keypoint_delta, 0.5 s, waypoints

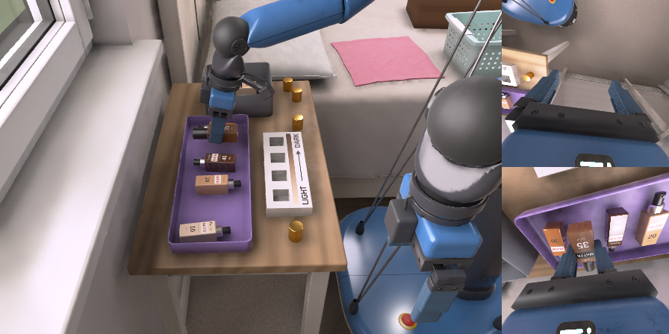R -89 567 738, -21 98 0, -1 0 -100, 34. L 183 437 286, 0 100 0, 1 0 -100, 94. Base. Camera 626, -2 67 74, 100 2 0

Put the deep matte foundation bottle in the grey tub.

R528454584501499491501499510 L501499500499501500499501500 B500500500
